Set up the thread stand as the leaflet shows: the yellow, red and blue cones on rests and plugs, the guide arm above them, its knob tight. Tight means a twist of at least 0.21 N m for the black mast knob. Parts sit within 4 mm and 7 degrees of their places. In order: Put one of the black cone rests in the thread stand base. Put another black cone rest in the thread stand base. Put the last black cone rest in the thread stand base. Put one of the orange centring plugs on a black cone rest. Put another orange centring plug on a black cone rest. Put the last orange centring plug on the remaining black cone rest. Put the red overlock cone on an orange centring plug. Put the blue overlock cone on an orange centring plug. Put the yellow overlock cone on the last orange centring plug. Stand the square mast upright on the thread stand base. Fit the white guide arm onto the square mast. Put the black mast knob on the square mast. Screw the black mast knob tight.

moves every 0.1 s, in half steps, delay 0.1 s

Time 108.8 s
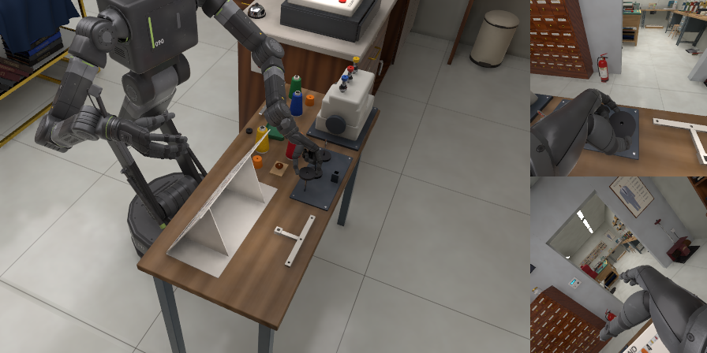C545 R450688475592507538538494408096t515488623i521606624m504606625r487607622l472604602e349734522 L545783536501582442400500497034t516487624i515421625m506455563r490457556l478458551e510733641

hold
L501520504
L501544504
L499560504
L499560502
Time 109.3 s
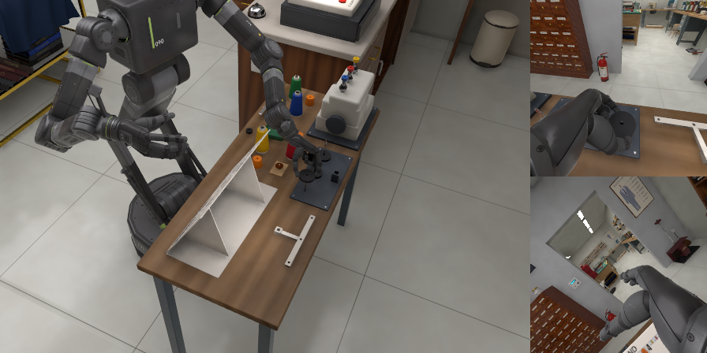C545 R450688476592507538538494408096t515488623i521606624m504606625r487607622l472604602e349734522 L545787536501582442400500498034t516487624i515421625m506455563r490457556l478458551e508734641

L499558502e480512483
L501556504
L499542502
L499528502
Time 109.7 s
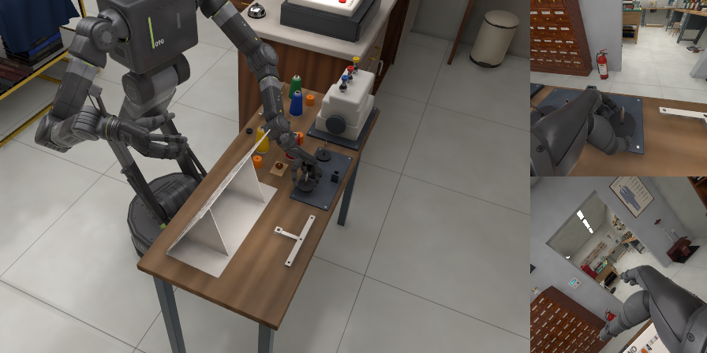C545 R450688475592507538538494408096t515488623i521606624m504606625r487607622l472604602e349734522 L545800536501581442400500498034t516487624i515421625m506455563r490457556l478458551e504737637

L499512502
hold
hold
Lt500489499i501512499
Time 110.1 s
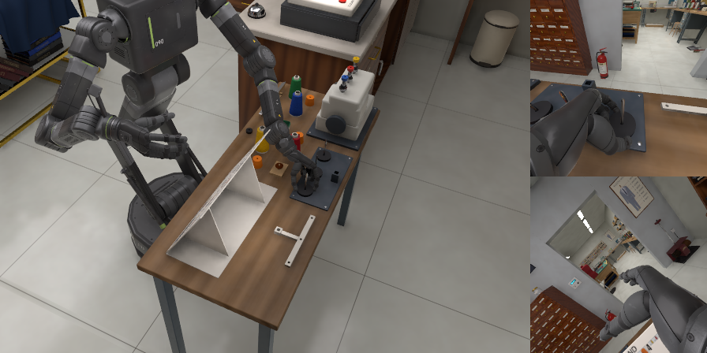C545 R450688476592507538538494408096t515488623i521606624m504606625r487607622l472604602e349734522 L545804536501581442400500497034t516487624i515421625m506455563r490457556l478458551e502738636

Lt500496500i500504500
Lt500501500i500499500
Lt500501500i500499500
Lt500502500i500498500
Lt500502500i500498500
Lt500505500i500494500m500500502r500501501l500501501
Lt500506500i500492500m500501506r500501502
Lt499505500i499492500m500502507r500502506l500501504
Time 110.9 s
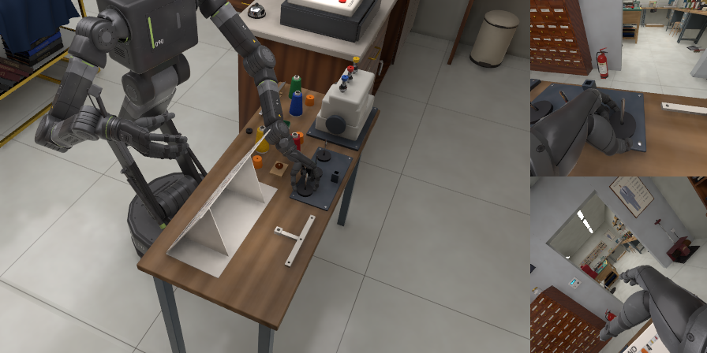C545 R450688475592507538538494408096t515488623i521606624m504606625r487607622l472604602e349734522 L545804536501581442400500497042t516492624i515416625m506455564r490458556l478458551e502738636

Lt499502500m500501507r500501504l501503505
Lm500500505r500503505l501502506
Lt500499500m500500504r500502504
Lm500500502
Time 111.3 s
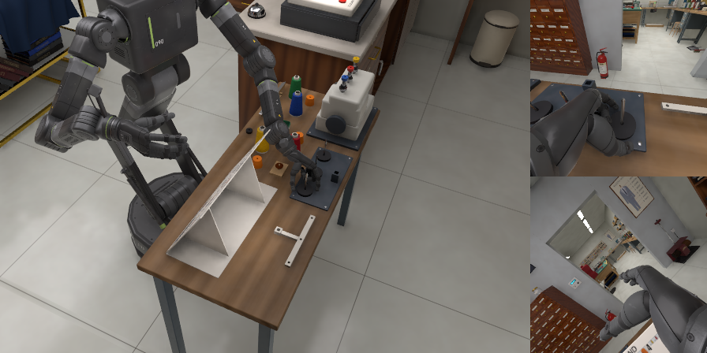C545 R450688475592507538538494408096t515488623i521606624m504606625r487607622l472604602e349734522 L545804536501582442400500497047t515495624i515410626m506457572r490460562l479461557e502738636

Li500500499m500500501l500500502
Lt500498500r500499502
Lt500492500i500507500m500500499r500499501l501500500
Lt500491500m500500497r500499499l501499498
Lr500500497
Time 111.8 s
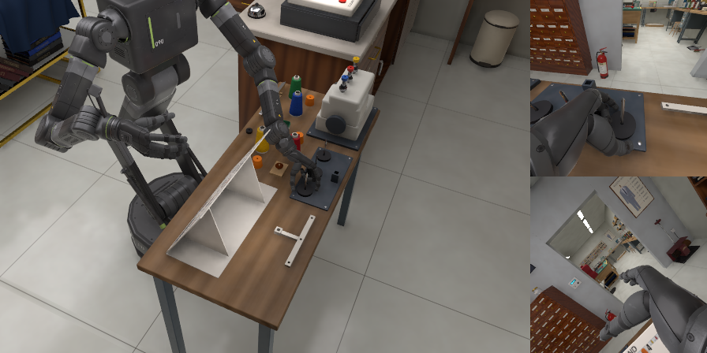C545 R450688476592507538538494408096t515488623i521606624m504606625r487607622l472604602e349734522 L544804536501581442400500498043t514493624i515415625m506457573r490460565l479461559e502738636

Lt501493500m500500497r500500497l500500497
Lt501495500i500499500m500500497r500500497l500500498
L503484503496498499500t501497500i500497500r500499498l500500498
L503458505492496498500t501498500
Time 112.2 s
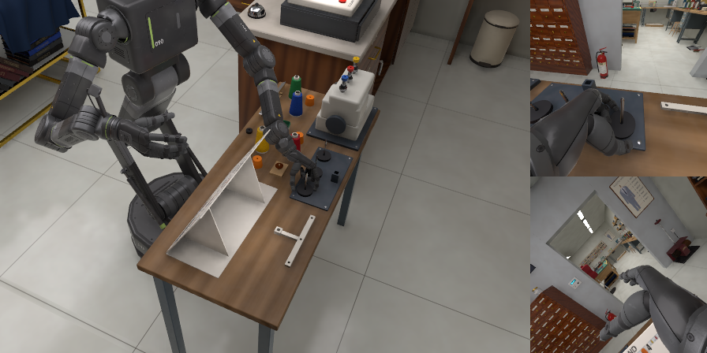C545 R450688475592507538538494408096t515488623i521606624m504606625r487607622l472604602e349734522 L544803536502581441400500497040t515490624i515415625m506457569r490460561l479460556e502738636

L498438514484492497500t500503500m500500506r500500502l500501503
L490432524473486498500t500504500i500499500m500500506e513510557
L484444529473486498500i500499500
L488470517484492499500r500500502l500500502
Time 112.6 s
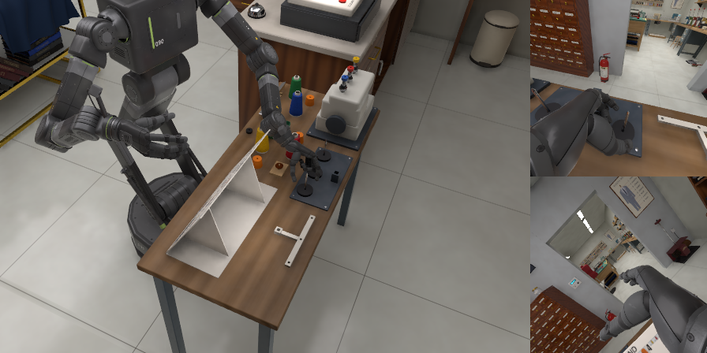C545 R450688476592507538538494408096t515488623i521606624m504606625r487607622l472604602e349734522 L543791539508572431401501489044t515493624i515413625m506457574r490460563l478461558e505740646

Lr500500502
Lr500500502
L502498501r500500502
hold
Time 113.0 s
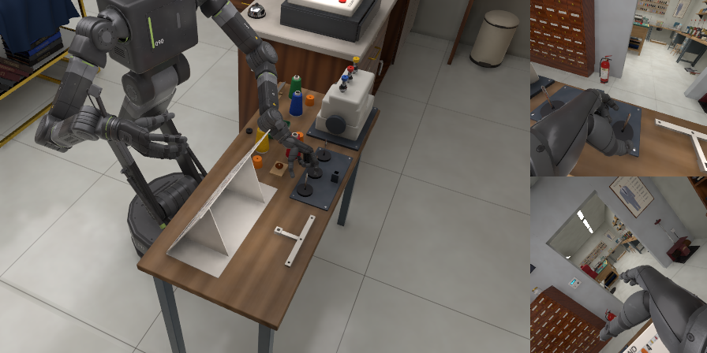C545 R450688475592507538538494408096t515488623i521606624m504606625r487607622l472604602e349734522 L543790540509570429401501488044t515494624i515413625m506457574r490460566l478461560e504741647

L499498504
L481502515495496496500
L454506531488488492500
L430506547482480490500e457546541
